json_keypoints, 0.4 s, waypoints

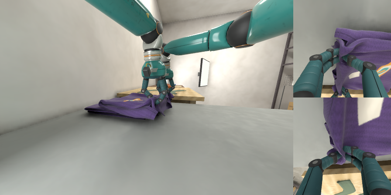R 636 -417 87, 12 -18 -98, 77 64 -3, 0, tips 0 -7 142, 12 10 144, -12 10 144. L 496 -251 88, 9 -15 -98, 77 63 -2, 0, tips 0 8 141, 12 -9 145, -12 -9 145. Base. Head -28 10. Camera 178 -44 166, 87 -46 -17, -47 -88 0
{"right": {"points": [622.1, -395.8, 204.5, 628.3, -423.8, 87.5, 643.6, -411.0, 87.0], "thumb": [0.0, -7.1, 141.7], "index": [11.5, 9.6, 144.3], "middle": [-11.5, 10.0, 144.1]}, "left": {"points": [485.2, -234.0, 206.6, 504.2, -245.0, 88.2, 488.7, -257.7, 88.6], "thumb": [0.0, 7.7, 141.4], "index": [11.5, -9.3, 145.1], "middle": [-11.5, -9.5, 144.6]}, "base": [0.0, 0.0, 0.000], "head": [-0.489, 0.176]}

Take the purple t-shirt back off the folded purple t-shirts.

{"right": {"points": [587.0, -414.9, 202.5, 592.6, -442.6, 85.5, 608.1, -429.9, 84.9], "thumb": [0.0, 16.4, 126.8], "index": [11.5, -11.1, 133.6], "middle": [-11.5, -9.7, 134.1]}, "left": {"points": [458.4, -245.9, 204.4, 477.2, -256.8, 85.9, 461.7, -269.4, 86.3], "thumb": [0.0, -15.2, 127.3], "index": [11.5, 11.9, 133.8], "middle": [-11.5, 11.0, 134.3]}, "base": [-0.1, -0.1, 0.000], "head": [-0.487, 0.176]}
